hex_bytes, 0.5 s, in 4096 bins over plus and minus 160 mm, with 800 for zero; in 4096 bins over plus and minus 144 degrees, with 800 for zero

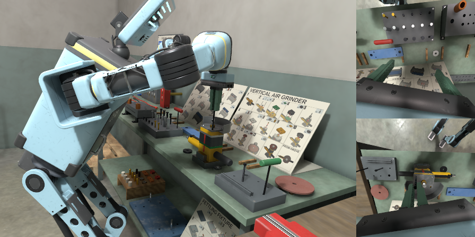R 143 178 928, 1 100 -2, -68 3 73, 9. L 19 152 1435, 2 100 1, -18 0 98, 106. Base. Camera 407, 2 24 97, 100 -7 0

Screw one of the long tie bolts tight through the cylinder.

80080588F800800800FF380080080080080080009C800800800
